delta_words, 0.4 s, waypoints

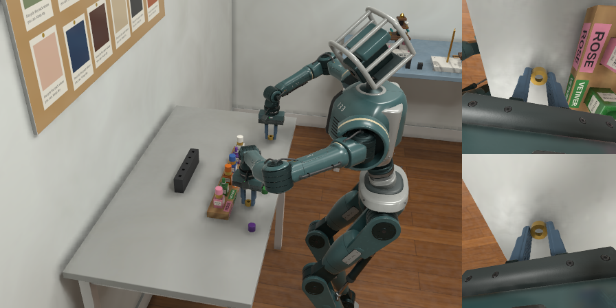R 176 1182 2004, 1 100 0, -98 1 20, 26. L 61 1183 1526, 1 100 -1, -93 1 38, 26. Base. Camera 1208, 0 54 84, 100 0 0

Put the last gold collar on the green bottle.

R left 44 up 58 near 59 ccw 35 close 26 L left 32 up 72 away 16 ccw 23 close 26
